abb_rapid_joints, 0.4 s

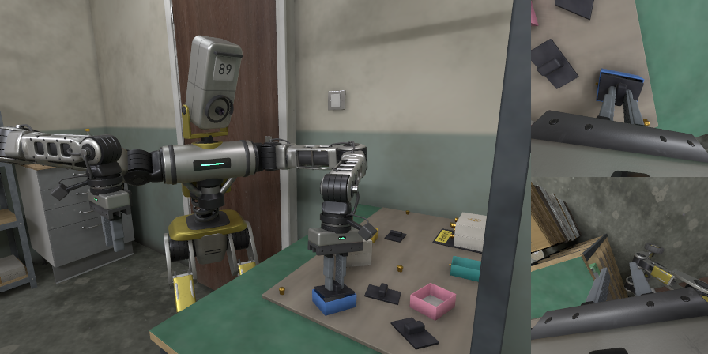R joints 136 65 -124 122 110 -88 115, 350 -270 155, 0 0 -100, -89 -45 0, 36. L joints 93 37 -96 82 92 -78 45, 543 176 58, 12 -9 -99, 0 -100 9, 15. Torso joints 298. Base. Camera 1077 -159 434, -92 32 -21, 33 94 -3
T_ROB_R: MoveAbsJ [136.3,64.5,-124.2,122.4,110.1,-87.9,114.8], vmax, fine, tool0;
T_ROB_R: g_MoveTo 36.4;
T_ROB_L: MoveAbsJ [92.9,36.6,-96.1,81.7,92.0,-77.5,45.4], vmax, fine, tool0;
T_ROB_L: g_MoveTo 15.3;
Set_torso [298.5];
Set_base [0.0,0.0,0.0];

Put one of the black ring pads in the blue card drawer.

T_ROB_L: MoveAbsJ [92.2,29.9,-97.7,72.6,93.6,-83.8,42.3], vmax, fine, tool0;
T_ROB_L: g_MoveTo 11.4;
